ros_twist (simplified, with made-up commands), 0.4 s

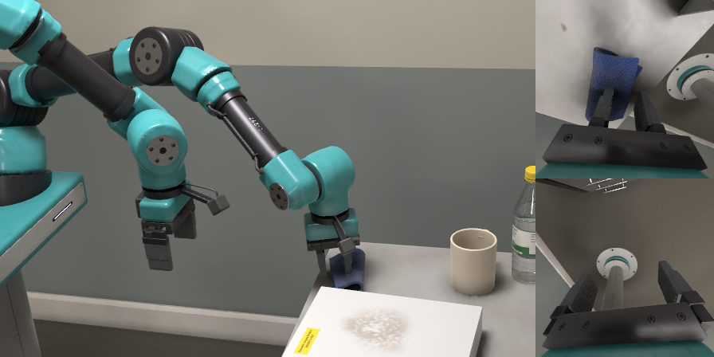R 573 -210 925, 0 0 -100, 0 -100 0, 94. L 788 8 780, 3 1 -100, -95 -32 -3, 35. Camera 1155 -1371 1643, -30 85 -43, 95 29 -8

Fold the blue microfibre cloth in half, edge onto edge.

right_twist: {linear: {x: 0.000, y: 0.000, z: 0.000}, angular: {x: 0.00, y: 0.00, z: 0.00}}
right_gripper: {position: 0.094}
left_twist: {linear: {x: 0.001, y: -0.002, z: -0.025}, angular: {x: 0.00, y: 0.00, z: 0.00}}
left_gripper: {position: 0.035}
